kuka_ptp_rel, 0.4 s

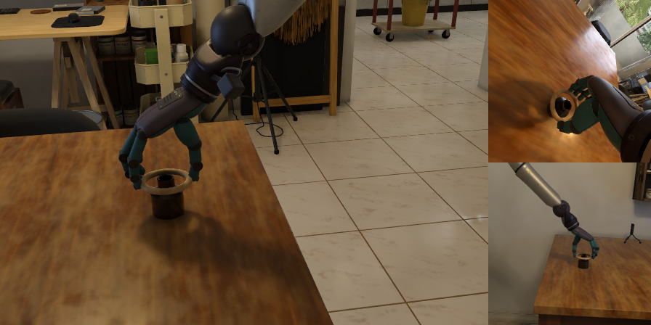R joints -31 59 13 75 -34 11 17, 566 438 861, 5 -4 -100, 68 74 1, 68, tips 15 6 124, 21 89 126, 4 89 126, -12 84 121, -28 85 109. Torso joints 707. Camera 31 962 1227, 54 -73 -42, -81 -59 -2

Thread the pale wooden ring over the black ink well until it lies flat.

PTP_REL {A1 -0.70, A2 1.54, A3 -1.13, A4 -0.49, A5 0.00, A6 -1.33, A7 0.47}
GRIP(53.0)
